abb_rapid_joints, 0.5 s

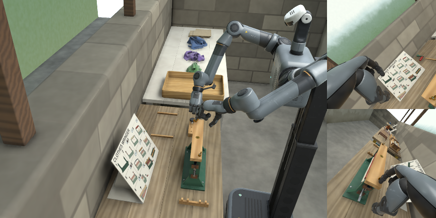R joints 105 33 -136 96 37 15 58, 521 43 243, 0 2 -100, 10 100 2, 35, tips 16 11 123, 27 82 125, 6 44 75, -13 40 67. L joints 34 146 -72 119 24 30 83, 444 492 510, 27 -7 -96, -93 24 -28, 26, tips 16 -18 124, 26 -75 125, 6 -44 75, -13 -40 67. Torso joints 827. Base. Camera 396 1559 1225, 18 -83 -53, -97 -22 2
T_ROB_R: MoveAbsJ [105.4,33.4,-136.3,96.5,37.4,15.4,57.9], vmax, fine, tool0;
T_ROB_R: g_MoveTo 34.9;
T_ROB_R: Set_thumb [16.3,11.2,123.4];
T_ROB_R: Set_index [26.7,81.7,125.0];
T_ROB_R: Set_middle [5.6,43.5,74.6];
T_ROB_R: Set_ring [-13.1,40.0,66.5];
T_ROB_L: MoveAbsJ [34.2,146.0,-71.8,119.4,23.9,29.8,82.7], vmax, fine, tool0;
T_ROB_L: g_MoveTo 25.5;
T_ROB_L: Set_thumb [16.4,-17.7,123.9];
T_ROB_L: Set_index [26.1,-75.5,124.7];
T_ROB_L: Set_middle [5.6,-44.0,74.6];
T_ROB_L: Set_ring [-13.1,-40.3,66.6];
Set_torso [826.6];
Set_base [0.0,0.0,0.0];

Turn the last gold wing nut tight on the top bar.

T_ROB_R: MoveAbsJ [105.1,32.8,-135.1,97.6,37.4,13.6,58.0], vmax, fine, tool0;
T_ROB_R: g_MoveTo 35.1;
T_ROB_R: Set_thumb [16.4,11.8,123.3];
T_ROB_R: Set_index [26.6,81.8,125.0];
T_ROB_R: Set_middle [5.6,43.6,74.7];
T_ROB_R: Set_ring [-13.1,40.0,66.6];
T_ROB_L: MoveAbsJ [34.3,146.0,-71.9,119.3,23.9,30.0,82.6], vmax, fine, tool0;
T_ROB_L: Set_thumb [16.3,-17.6,123.8];
T_ROB_L: Set_index [25.9,-75.4,124.5];
T_ROB_L: Set_middle [5.6,-44.0,74.7];
T_ROB_L: Set_ring [-13.3,-40.2,66.7];
Set_base [-0.1,0.0,0.0];
